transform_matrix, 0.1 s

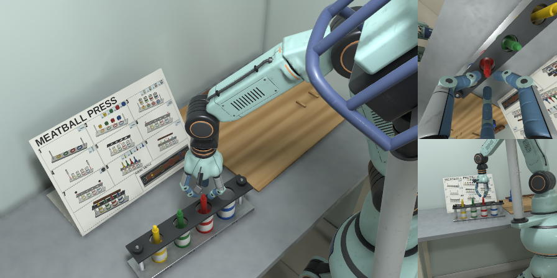R 365 184 166, 0 1 -100, 100 -6 0, 28, tips 0 -22 147, 19 11 146, -19 11 146. Base. Camera -61 787 1128, 39 -57 -73, -83 -56 0
matrix: 0.065 0.998 0.004 0.365 0.998 -0.065 0.006 0.184 0.006 0.004 -1.000 0.166; gripper: 0.028; thumb: 0.000 -0.022 0.147; index: 0.019 0.011 0.146; middle: -0.019 0.011 0.146
base: 0.000 0.000 0.000

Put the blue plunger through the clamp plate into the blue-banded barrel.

matrix: 0.066 0.998 0.001 0.384 0.998 -0.066 0.005 0.152 0.005 0.001 -1.000 0.182; thumb: 0.000 -0.022 0.146
